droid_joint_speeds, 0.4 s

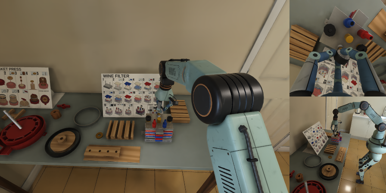R joints -11 41 67 2 66 -80, 599 131 1028, -1 4 -100, -2 100 4, 14, tips 0 -13 146, 14 8 146, -14 9 145. Torso joints 304. Base. Head 1 40. Camera 55 212 1567, 77 2 -64, 3 -100 0

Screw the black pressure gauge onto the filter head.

[-0.01, -0.06, 0.10, -0.01, -0.08, 0.78, 1.00, 0.000, 0.000, 0.000, -0.002, 0.002, -0.002, 0.000, 0.000, 0.000, 0.000, 0.000, 0.000, 0.000, 0.00, 0.00]
